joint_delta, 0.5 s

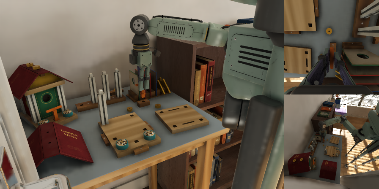R joints 51 101 -79 103 103 -98 -36, 715 16 99, 1 0 -100, 100 -1 1, 11. Torso joints 594. Base. Camera -29 385 432, 82 -40 -41, -46 -89 -4

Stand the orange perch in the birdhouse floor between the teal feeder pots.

R505536563671582507682489 T502 B500500500
